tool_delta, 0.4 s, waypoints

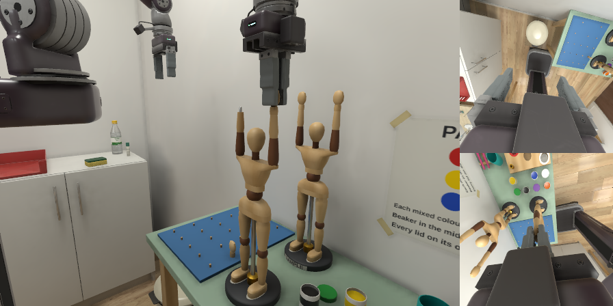R 75 -3 423, 2 100 0, -81 2 -59, 11. L -229 -90 911, 0 100 0, 61 0 -79, 94. Base. Camera 400, 0 21 98, 100 0 0

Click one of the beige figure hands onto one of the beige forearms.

R500500496500499500489 L501501500500500500500 B500500500
